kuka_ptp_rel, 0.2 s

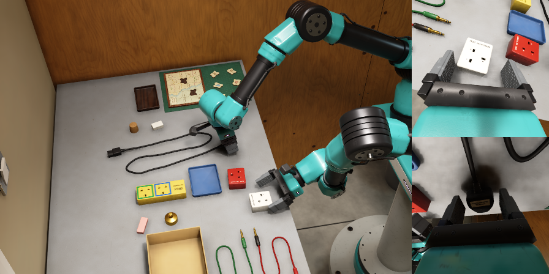R joints -10 57 82 -21 61 20, 685 -159 37, -23 -3 -97, 10 -99 1, 70. L joints -5 56 131 -159 76 -18, 612 83 30, 90 13 -42, 14 -99 1, 94. Camera 904 1068 1386, -8 -68 -73, -99 16 -5

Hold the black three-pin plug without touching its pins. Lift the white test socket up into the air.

R: PTP_REL {A1 0.03, A2 0.01, A3 0.04, A4 -0.02, A5 -0.05, A6 0.00}
L: PTP_REL {A1 0.09, A2 0.24, A3 -0.08, A4 -0.11, A5 0.15, A6 0.05}
